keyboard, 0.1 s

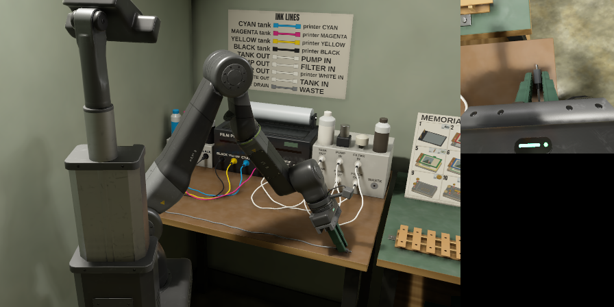R 312 716 1106, 46 87 -20, -39 0 -92, 16. Camera 737, 0 37 93, 100 0 0

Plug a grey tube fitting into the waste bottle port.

-
